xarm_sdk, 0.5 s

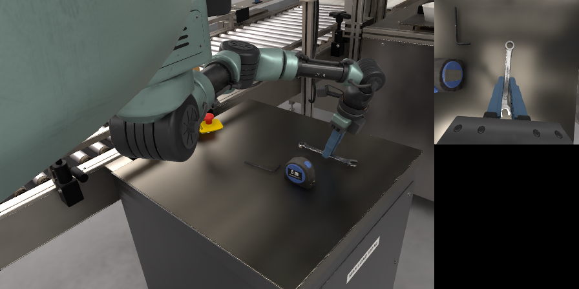R 582 37 869, -1 34 -94, 100 0 -1, 13. Camera -175 -388 1420, 56 65 -51, 71 -70 -10
arm.set_servo_cartesian([581.7, 37.5, 868.7, -179.5, -20.0, 89.7])
arm.set_gripper_position(134)

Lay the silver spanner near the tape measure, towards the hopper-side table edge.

arm.set_servo_cartesian([581.1, 37.3, 853.4, -179.9, -19.6, 89.8])
arm.set_gripper_position(421)
